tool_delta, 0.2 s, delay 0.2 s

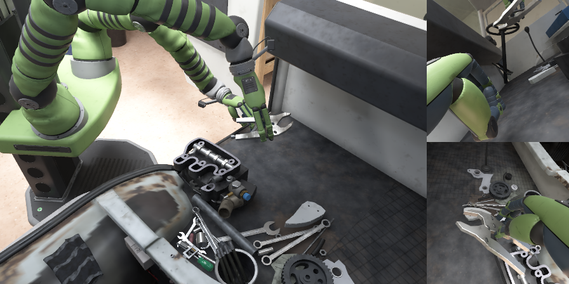R 137 605 741, 25 93 25, 14 22 -96, 24, tips 18 69 140, 27 109 144, 6 106 144. L 142 803 919, 54 64 -54, -42 77 49, 0, tips 22 -47 91, 15 -41 144, 6 -33 81. Camera 868, 0 69 73, 100 -1 0

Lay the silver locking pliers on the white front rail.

R425544430499500524484t506527485i498478502m500491500 L500500500t500500500i500500500m500500500
